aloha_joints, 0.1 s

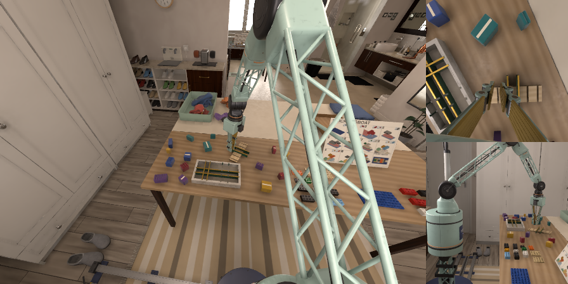R joints -14 47 101 2 33 -43, 793 190 75, -2 1 -100, 82 -56 -2, 18. Torso joints 147. Base. Camera 63 220 783, 73 10 -67, 13 -99 0
[-0.238, 0.815, 1.767, 0.030, 0.576, -0.758, 0.10, 0.147, 0.000, 0.000, 0.000]

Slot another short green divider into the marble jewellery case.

[-0.216, 0.827, 1.737, 0.001, 0.578, -0.894, 0.10, 0.147, 0.000, 0.000, 0.000]
